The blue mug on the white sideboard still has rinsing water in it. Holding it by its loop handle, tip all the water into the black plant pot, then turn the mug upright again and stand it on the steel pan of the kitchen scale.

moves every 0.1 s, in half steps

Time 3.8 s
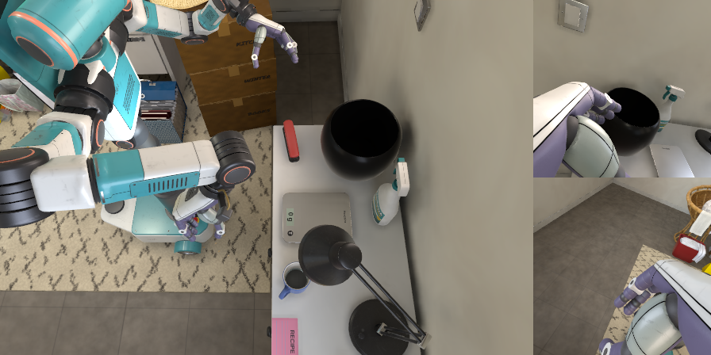C566 R459688301510594468401513507038t515517622i521570623m504570623r488570620l472576607e405620301 L498705432512555417402496483093t515510622i521397619m504395623r487394619l472399598e426742502

R509538497535548509500t500508500i500495500m500495500r500495500 L490498532
R509538497537548508500t500508500i500497500l500495500 L488496530
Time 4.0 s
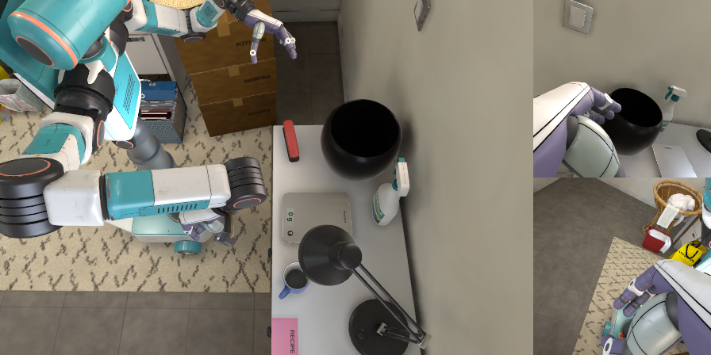C566 R460692302502598480404507527031t515522622i521568623m504568623r488568620l472572608e408624299 L497704436512555417402496483093t515510622i521397619m504395623r487394619l472399598e424741505

R508538496537548508500t500504500l500496500 L489496528
R508538496535548509500t500505500 L489496528
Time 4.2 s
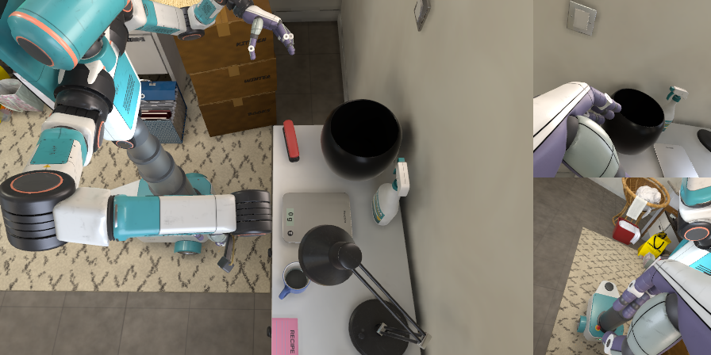C566 R460696302496600495411499545027t515525622i521566623m504566623r488567620l472570608e410630295 L496704439512555417402496483093t515510622i521397619m504395623r487394619l472399598e422741507

R508538496535548509500t500503499i500498500m500499500 L489498528
R508538494537548510500t500508498i500496499m500498499 L491498529
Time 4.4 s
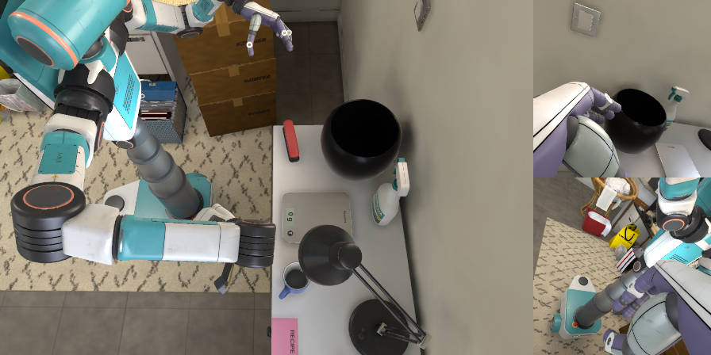C566 R461700302492599510421488560024t515527622i521566623m504566623r488567620l472569608e411635292 L495703442512555417402496483093t515510622i521397619m504395623r487394619l472399598e420740509

R508540494537548510500t500502500i499500500m500500499 L492498525
R508542494537548510500i500501500m500501500 L492498518
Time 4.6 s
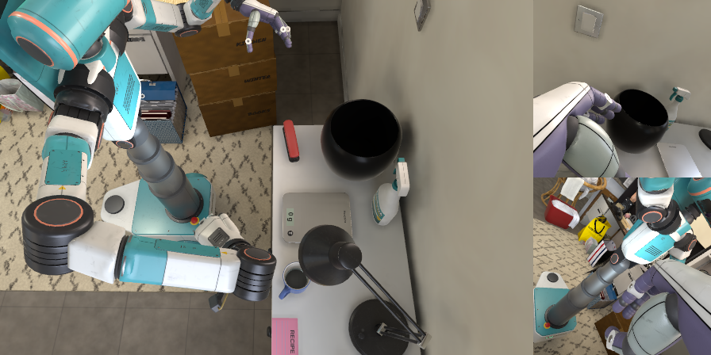C566 R462704302491596525433476571020t515530621i521564623m504565622r488567620l472569608e412641289 L494703444512555417402496483093t515510622i521397619m504395623r487394619l472399598e418740510

R506540494537548510500 L494498517
R506540494536546512500 L495500515
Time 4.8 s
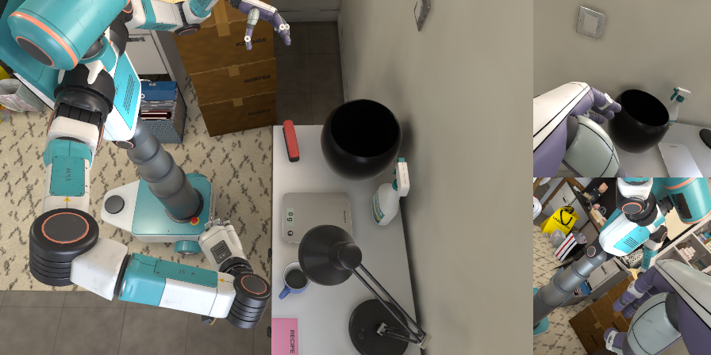C566 R463708302494591540448463577022t515529622i521566623m504567623r488567620l472569608e411647285 L493702446512555417402496483093t515510622i521397619m504395623r487394619l472399598e417739511

R506542496536546512500 L496500511
R506542496538546512500 L496502505
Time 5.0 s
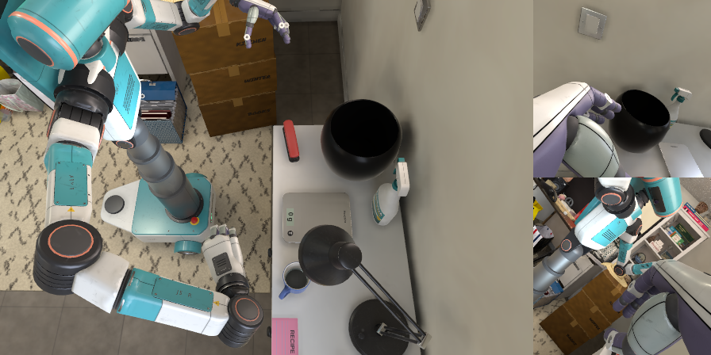C566 R464712302497585553464449579023t515529622i521566623m504567623r488567620l472569608e409654283 L493702447512555417402496483093t515510622i521397619m504395623r487394619l472399598e417739512

R506542494538546512500
R506542494538546512500 L499502502
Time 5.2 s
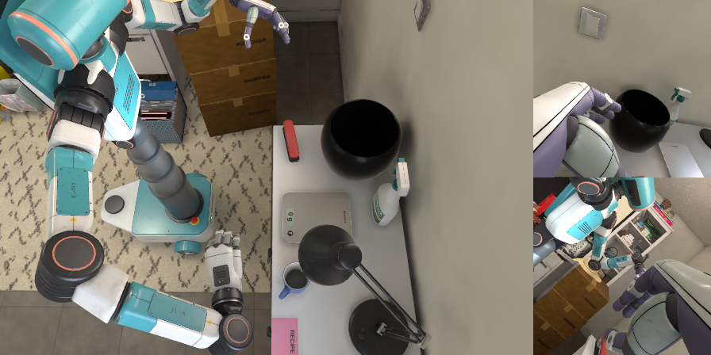C566 R465717301504576565481437575023t515529622i521566623m504567623r488567620l472569608e407661280 L493702447512555417402496483093t515510622i521397619m504395623r487394619l472399598e416739512

R506540496538546512500
R504540495538546512500
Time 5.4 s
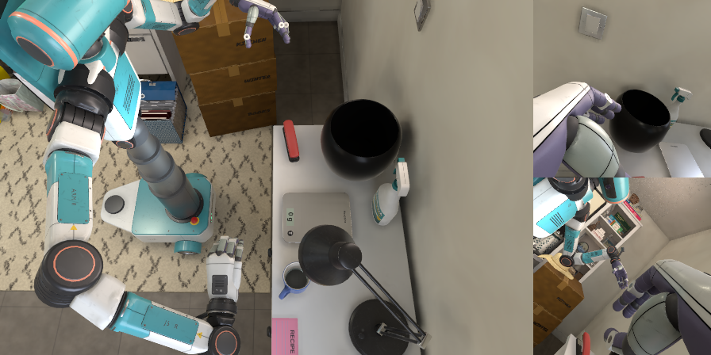C566 R466720301512566574497426567023t515529622i521566623m504567623r488567620l472569608e404667278 L493702447512555417402496483093t515510622i521397619m504395623r487394619l472399598e416739512

R504540495538546512500
R504540493540546513500
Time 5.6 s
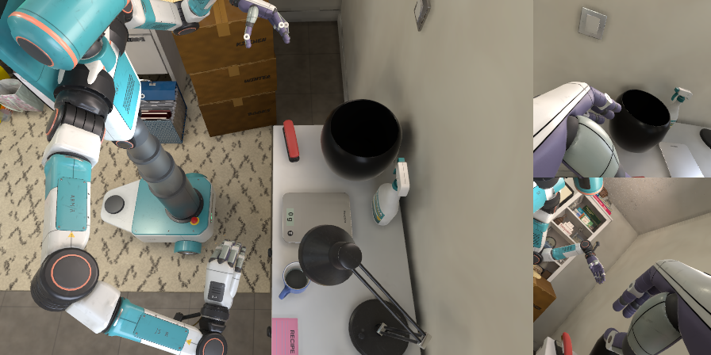C566 R467724301523555580512417554023t515529622i521566623m504567623r488567620l472569608e399673276 L493702447512555417402496483093t515510622i521397619m504395623r487394619l472399598e416739512

R506540494540546513500
R506540496537546514500
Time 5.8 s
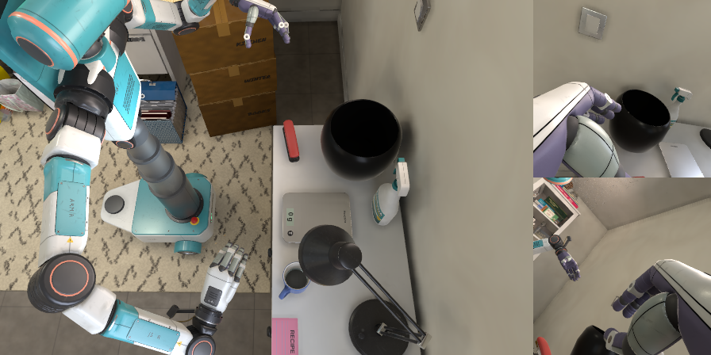C566 R468728300534544583525411538023t515529622i521566623m504567623r488567620l472569608e395678275 L493702447512555417402496483093t515510622i521397619m504395623r487394619l472399598e416739512

R506540496537546514500
R506540496537546514500e441548500 L498502499
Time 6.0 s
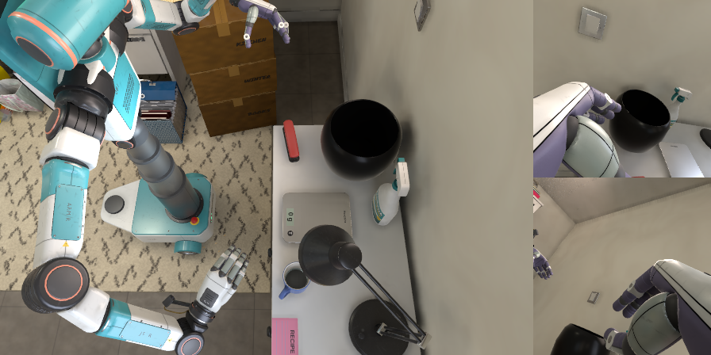C566 R468731300546535581535408519023t515529622i521566623m504567623r488567620l472569608e390682275 L493702447512555417402496483093t515510622i521397619m504395623r487394619l472399598e416739512

R506542496537546514500e416570507
R505540497537546514500e410572513
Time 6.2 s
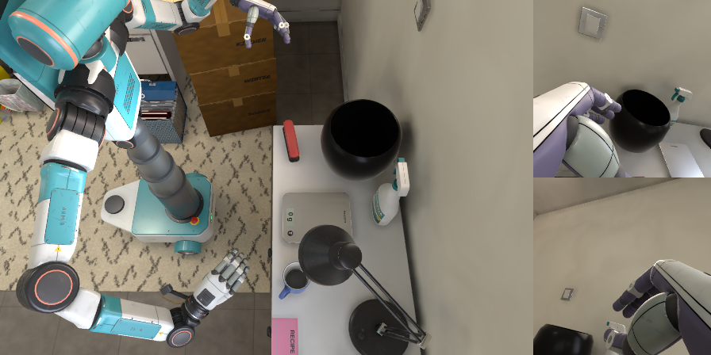C566 R469735299559526577542409499023t515529622i521566623m504567623r488567620l472569608e381690275 L493702447512555417402496483093t515510622i521397619m504395623r487394619l472399598e416739512

R505536497537548514500e423558517
R506536496535548515500
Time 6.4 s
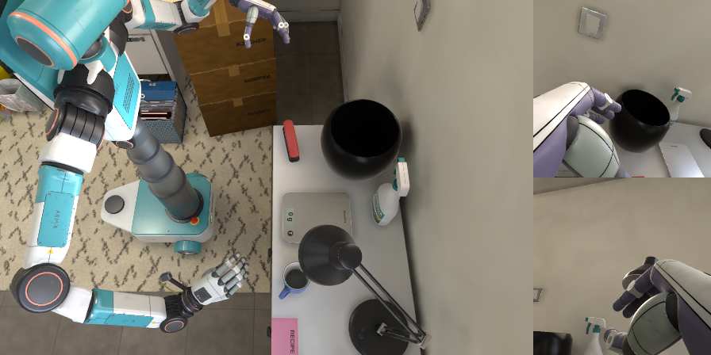C566 R470738299571520568545413478023t515529622i521566623m504567623r488567620l472569608e373697277 L493702447512555417402496483093t515510622i521397619m504395623r487394619l472399598e416739512

R503534497536546518500
R501532498536544518500
